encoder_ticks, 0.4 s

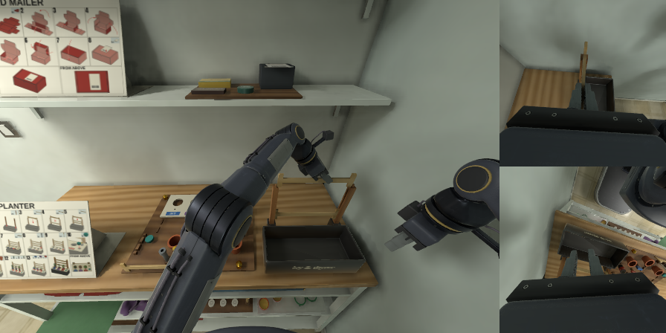R joints 4 -22 -8 104 -16 85 -39, 274 -358 333, 16 8 -98, -43 90 0, 21. L joints -51 59 -29 42 47 71 117, 504 -280 342, 0 -70 -71, -100 0 0, 5. Torso joints 549. Base. Camera 60 -3 719, 81 -1 -59, -1 -100 0
2097,1800,1960,3235,1865,3015,1603,21,1463,2722,1719,2524,2578,2852,3384,5,549,0,0,2048

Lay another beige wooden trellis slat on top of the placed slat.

2097,1800,1960,3235,1865,3015,1603,21,1462,2721,1723,2549,2580,2833,3369,0,549,0,0,2048
